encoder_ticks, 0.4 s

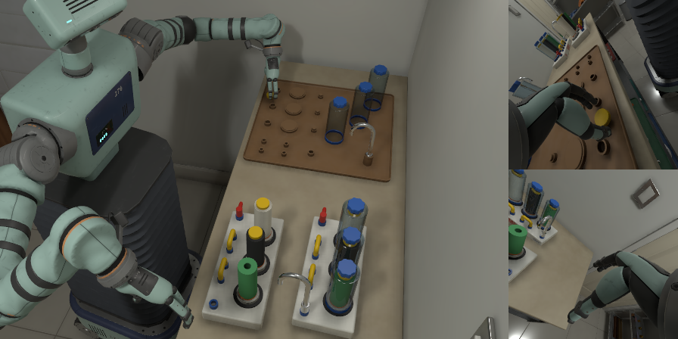R joints 39 74 10 109 114 -123 68, 470 -403 1128, 0 0 -100, 100 0 0, 81, tips 13 -10 103, 18 89 104, 3 90 105. L joints -12 61 26 89 132 -103 -44, 317 526 858, 0 0 -100, -50 86 0, 47, tips 13 -10 105, 18 -68 105, 4 -69 105. Torso joints 242. Base. Camera 764 -700 1906, -26 62 -74, 93 38 0
2490,2889,2158,3293,3341,648,2825,81,13,-10,103,18,89,104,3,90,105,1915,2747,2343,3061,3547,877,1546,47,13,-10,105,18,-68,105,4,-69,105,242,0,0,2048

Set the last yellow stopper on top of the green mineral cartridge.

2489,2889,2158,3293,3341,648,2825,81,13,-10,103,18,89,104,3,90,105,1924,2729,2330,3049,3525,885,1528,47,13,-10,105,18,-70,105,3,-69,106,242,0,0,2048
